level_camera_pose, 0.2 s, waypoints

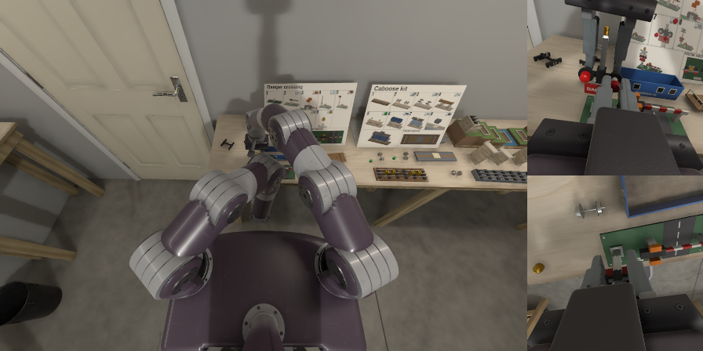R -27 760 536, 0 100 0, 100 0 -3, 33. L -9 764 476, 3 10 99, 100 1 -3, 13. Base. Head 0 60. Camera 858, 0 87 49, 100 0 0
R493690384500600500600500497033 L498691369503510599600501497013 B500500500 E500500

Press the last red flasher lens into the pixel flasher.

R493690382500600500600500497033 L498691371503510599600501497000 E501499
